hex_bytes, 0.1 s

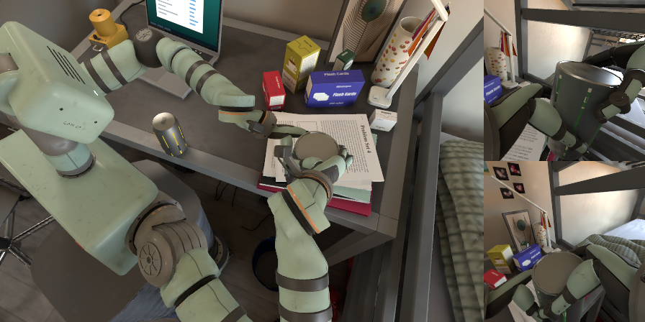R 140 477 267, -14 68 72, 98 0 20, 81, tips 13 -13 101, 18 94 101, 3 93 103. L 135 539 278, 37 56 -74, -89 0 -45, 81, tips 11 9 104, 16 -87 105, 3 -85 105. Camera 1645, -2 88 47, 100 2 0

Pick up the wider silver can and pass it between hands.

8048047EB8008008000007EE7F57FC80D81A800800800800800800800800800800290800800800800800800800800800
